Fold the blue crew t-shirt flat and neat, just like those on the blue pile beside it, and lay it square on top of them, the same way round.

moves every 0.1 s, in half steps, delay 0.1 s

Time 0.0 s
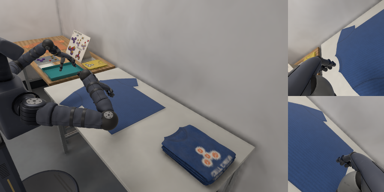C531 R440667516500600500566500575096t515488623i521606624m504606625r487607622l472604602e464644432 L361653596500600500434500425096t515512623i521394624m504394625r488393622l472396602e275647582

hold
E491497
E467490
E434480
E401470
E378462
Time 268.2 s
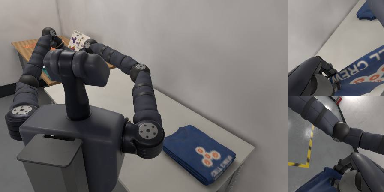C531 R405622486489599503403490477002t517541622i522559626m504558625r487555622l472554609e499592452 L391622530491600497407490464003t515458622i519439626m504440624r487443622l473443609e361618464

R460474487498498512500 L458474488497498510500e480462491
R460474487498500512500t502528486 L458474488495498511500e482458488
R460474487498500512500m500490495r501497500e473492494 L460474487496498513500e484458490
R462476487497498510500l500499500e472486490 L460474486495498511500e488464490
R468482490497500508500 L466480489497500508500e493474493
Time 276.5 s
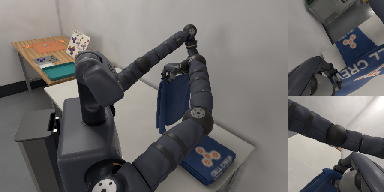C531 R533611475485595528441469575002t515542623i522559626m504559626r487555623l472554609e545592370 L567612506479595522432469566002t519458623i521439626m504441624r487445622l473443609e500600493

hold
hold
hold
R498508499e500508500 L500508500e500508500
R498524499e500524500 L500524500e500524500
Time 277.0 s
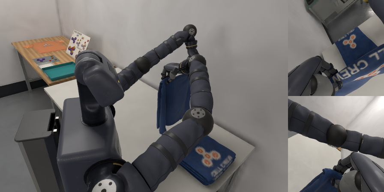C531 R533611475485595528441469575002t515542623i522559626m504559626r487555623l472554609e545592370 L567612506479595522432470566002t519458623i521439626m504441624r487445622l473443609e500600493

R500540500e500540500 L500540500e499540502
R502548501e502546499 L500550500e497548503
R501548498e502544499 L500548500e497546503
R501546498e502544499 L499544498e499544502
R499538498e500542500 L499538498e500542500
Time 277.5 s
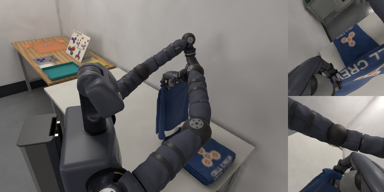C531 R533623475485595528441469575002t515542623i522559626m504559626r487555623l472554609e546602369 L567624506479595522432470567002t519458623i521439626m504441624r487445622l473443609e500610494

R498530499e497536503 L499530498e503534497
R500516500e495522503 L500516500e505520495
L500504500
R499498498
hold
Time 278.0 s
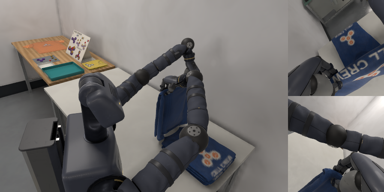C531 R533629475485595528441469575002t515542623i522559626m504559626r487555623l472554609e545610370 L567629506479595522432470566002t519458623i521439626m504441624r487445622l473443609e500617493

hold
hold
hold
hold
hold
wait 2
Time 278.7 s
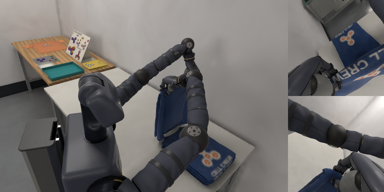C531 R533629475485595528441469575002t515542623i522559626m504559626r487555623l472554609e545610370 L567629506479595522432470566002t519458623i521439626m504441624r487445622l473443609e500617493

hold
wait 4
R493498504505500504500 L493496504
R487496511509500507500 L487494511499500498500
R486494515510500509500 L484492514e481494509
R483496516512500510500 L481494516e481490509
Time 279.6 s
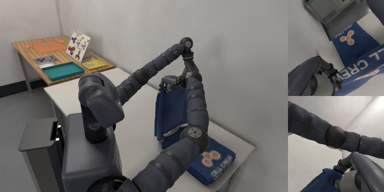C531 R531628476482593531442464573002t515542623i522559626m504559626r487555623l472554609e546611369 L565629507480596522431471567002t519458623i521439626m504441624r487445622l473443609e499617494

R484496514512502510500 L481494516e483494508
R486496513512502508500 L484494514499500498500
R486496513512500508500 L484492512
R486498513510500509500e501508502 L484494512
R489506509e501502498 L489504509
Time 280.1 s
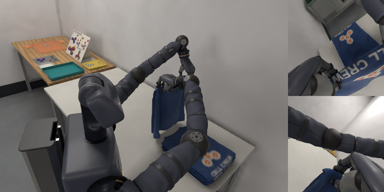C531 R526627481475587541446452569002t515542622i522559626m504559626r487555623l472554609e547616370 L561627512481596521431472567002t519458623i521439626m504441624r487445622l473443609e495616497

R495516503e503502497 L497516503
R501522498502500501500i497480492e507508496 L501522498
R502522499 L501522498
R499512498 L501514498
R498504499
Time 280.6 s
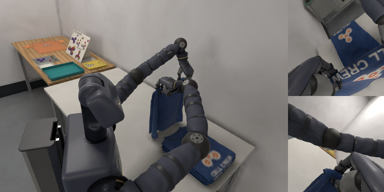C531 R526632482473586543447450568002t514542622i519559626m504559626r487555623l472554609e548617369 L560632512481596521431472567002t519458623i521439626m504441624r487445622l473443609e493619498

L498498499
hold
hold
hold
hold
